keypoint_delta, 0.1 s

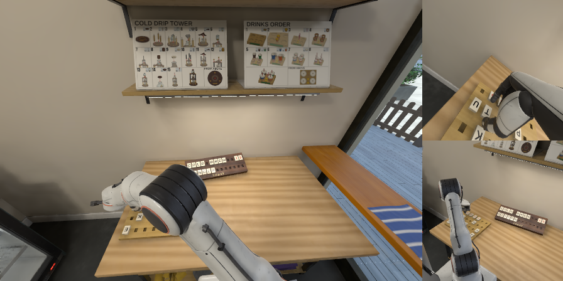R -387 742 469, 1 100 2, -8 -2 100, 27, tips 22 33 177, 22 101 178, 9 62 105, -14 57 93, -31 55 84. Base. Camera 805, 0 56 83, 100 0 0

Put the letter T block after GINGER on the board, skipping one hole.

R502504502497500504498500495t500500500i500499500m500501500l501500499 B500500500
